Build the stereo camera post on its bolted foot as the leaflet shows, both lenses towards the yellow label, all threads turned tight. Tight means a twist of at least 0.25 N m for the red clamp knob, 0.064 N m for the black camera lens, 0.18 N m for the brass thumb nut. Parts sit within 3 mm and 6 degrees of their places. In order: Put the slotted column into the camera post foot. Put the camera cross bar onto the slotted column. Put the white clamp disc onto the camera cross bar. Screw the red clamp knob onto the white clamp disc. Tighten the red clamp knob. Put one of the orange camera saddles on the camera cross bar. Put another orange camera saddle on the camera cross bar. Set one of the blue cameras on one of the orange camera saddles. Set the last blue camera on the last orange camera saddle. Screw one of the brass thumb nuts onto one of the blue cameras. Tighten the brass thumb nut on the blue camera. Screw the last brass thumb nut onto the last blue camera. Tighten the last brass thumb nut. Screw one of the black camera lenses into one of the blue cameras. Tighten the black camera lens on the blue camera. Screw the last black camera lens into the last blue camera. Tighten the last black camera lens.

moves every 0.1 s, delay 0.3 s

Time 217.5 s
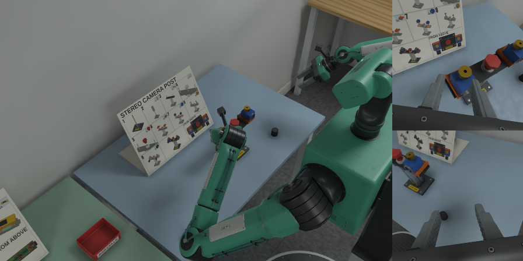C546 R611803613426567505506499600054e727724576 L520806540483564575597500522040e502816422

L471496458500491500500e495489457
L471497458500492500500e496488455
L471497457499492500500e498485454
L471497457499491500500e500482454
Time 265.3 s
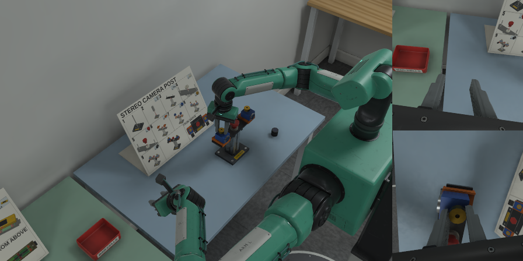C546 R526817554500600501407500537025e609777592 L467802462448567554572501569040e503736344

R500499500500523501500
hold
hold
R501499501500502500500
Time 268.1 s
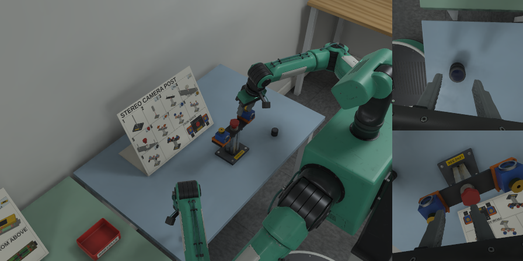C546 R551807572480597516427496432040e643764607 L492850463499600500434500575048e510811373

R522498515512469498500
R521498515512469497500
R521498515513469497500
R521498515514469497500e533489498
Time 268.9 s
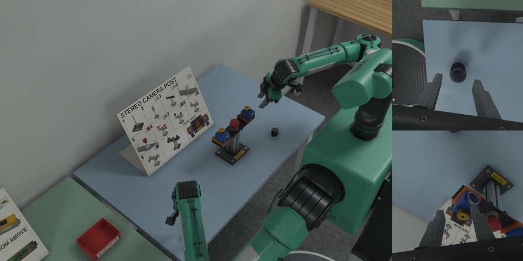C546 R569806586467591526515532406040e673756608 L492850463500600500434500575048e510811373

R521498515516471495500
R521498515517472495500
R522498515518472494500
R521498514518472494500
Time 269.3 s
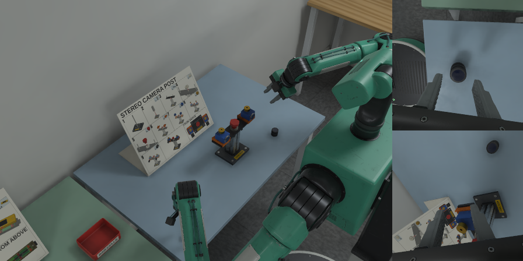C546 R579805593460587530555549432040e689753604 L492850463500600500434500575048e510811373

R521498515519472494500
R521498514520473493500
R522498514520473493500
R522498515520473493500
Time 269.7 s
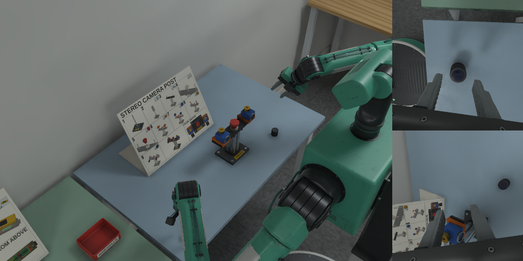C546 R588805600454582535580555477040e704750597 L492850463500600500434500575048e510811373

R521498515521474492500
R521498514521475492500
R521498515522475491500
R521498515522476491500
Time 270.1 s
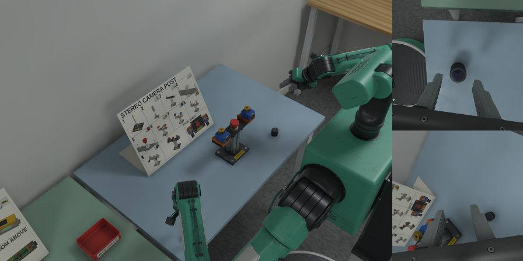C546 R597804607448576539586544527040e717747588 L492850463499600500434500575048e510811373

R521498514522477491500
R519498512520479492500e518495482
R514498509516484494500e514498486
R509498506511490496500
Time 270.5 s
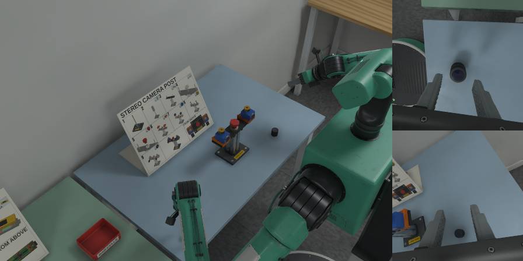C546 R607804613443570543572517567040e727743579 L492850463500600500434500575048e510811373

R505499503505495498500
hold
hold
hold
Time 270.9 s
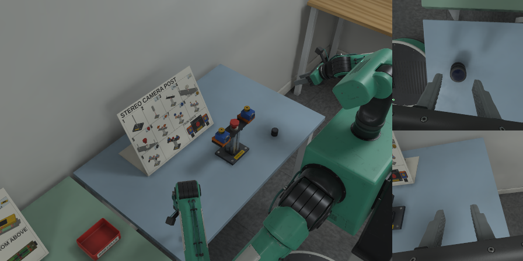C546 R611804616440567544559500580040e731742575 L492850463499600500434500575048e510811373

hold
hold
R500498497
L500499500
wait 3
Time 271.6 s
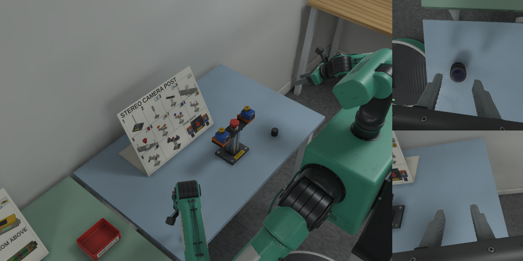C546 R611803616440567544559500580040e732742574 L492850463499600500434500575048e510811373

L501504499
L501510499
L500516499
L500519500
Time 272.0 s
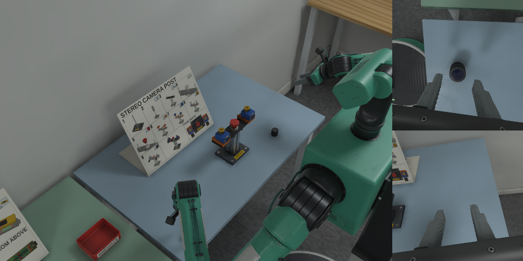C546 R611803616440567544559500580040e732742574 L492851463499600500434500575048e510811373

L500519499
L500516499
L501510499
L501505500
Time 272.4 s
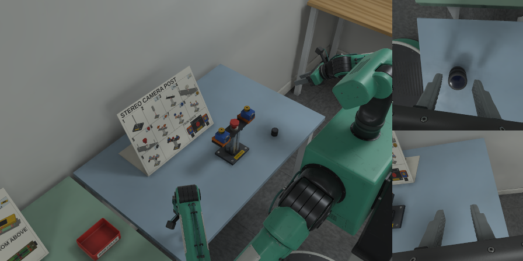C546 R611803616440567544559500580040e732742574 L492859463500600500434500575048e512813373

L500502500
L500500499
hold
L500499499500500500460
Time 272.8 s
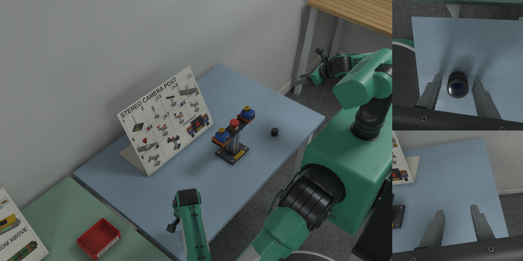C546 R611803616440567544559500580040e732742574 L492862463500600500434500575048e513814373

L500499499500500500460
L501500499500500500460
hold
hold
hold
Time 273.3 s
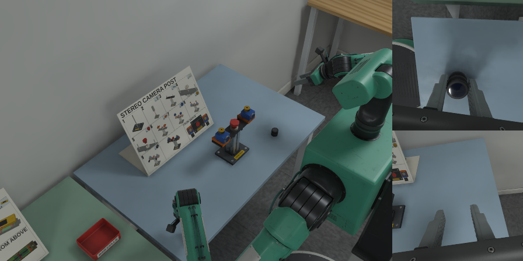C546 R611803616440567544559500580040e732742574 L492862463500600500434500575029e513814373

L500496499
L500491500
L501484503502501502500
L504479506504503505500
L507477512506505508500
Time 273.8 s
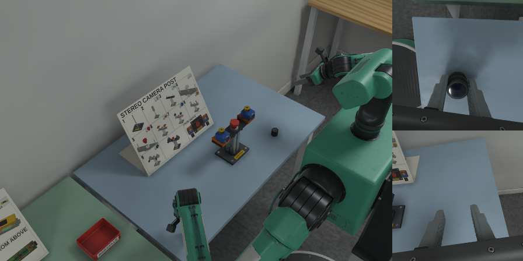C546 R611803616440567544559500580040e732742574 L492860463500600499434500575029e513813373

L509477518508506511500
L511478522509507512500
L513479524510507513500e503508508
L513482526510507514500e504511511
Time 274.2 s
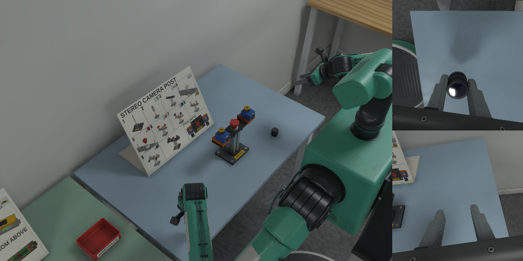C546 R611803616440567544559500580040e732742574 L495851469488599509440486579029e512812373

L515483527509507514500e504511514
L515483528508507514500
L515485528508507514500
L516486528508507515500
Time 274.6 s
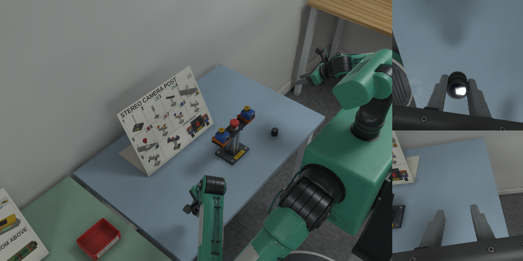C546 R611803616440567544559500580040e732742574 L501843481470592524454464581029e513816378

L516486527508506515500
L516487527507506515500
L517488528507506515500
L517488528507505515500
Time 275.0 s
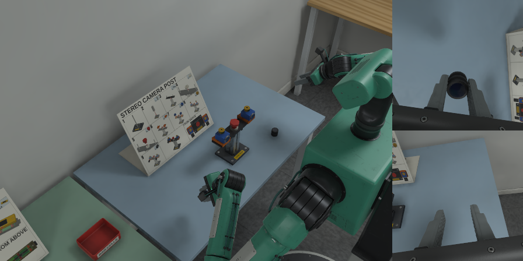C546 R611803616440567544559500580040e732742574 L508836493453580538473446580029e515821386

L517488528507505516500
L516489528506505516500
L517489528506505516500
L518489528506504517500
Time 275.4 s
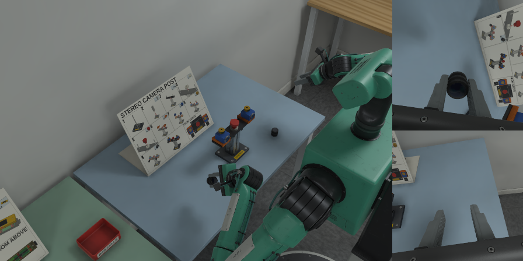C546 R611803616440567544559500580040e732742574 L515831507440563550494434575029e518827397

L518490527506504517500
L518491528506503517500
L518491527506503517500
L518491527505503517500
